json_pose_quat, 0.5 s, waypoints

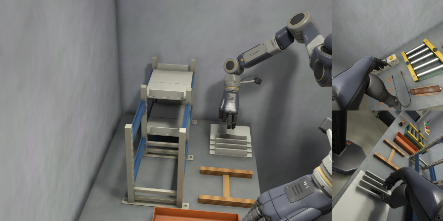R 314 -487 971, -2 -10 -100, 22 97 -10, 16, tips 15 31 124, 24 62 126, 6 62 125, -10 40 66, -22 39 60. L 434 401 1309, 0 0 -100, -100 0 0, 96, tips 15 12 123, 21 -106 124, 4 -106 125, -13 -107 122, -28 -104 102. Base. Camera 636 831 1812, -3 -86 -51, -100 3 1
{"right": {"position": [0.314, -0.487, 0.971], "rotation": [0.003, -0.111, -0.993, 0.050], "gripper": 0.016, "thumb": [0.015, 0.031, 0.124], "index": [0.024, 0.062, 0.126], "middle": [0.006, 0.062, 0.125], "ring": [-0.010, 0.040, 0.066], "little": [-0.022, 0.039, 0.060]}, "left": {"position": [0.434, 0.401, 1.309], "rotation": [0.001, 0.707, -0.707, -0.001], "gripper": 0.096, "thumb": [0.015, 0.012, 0.123], "index": [0.021, -0.106, 0.124], "middle": [0.004, -0.106, 0.125], "ring": [-0.013, -0.107, 0.122], "little": [-0.028, -0.104, 0.102]}, "base": [0.000, 0.000, 0.000]}

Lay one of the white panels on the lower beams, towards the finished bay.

{"right": {"position": [0.305, -0.498, 0.941], "rotation": [0.006, -0.073, -0.995, 0.069], "little": [-0.021, 0.040, 0.060]}}
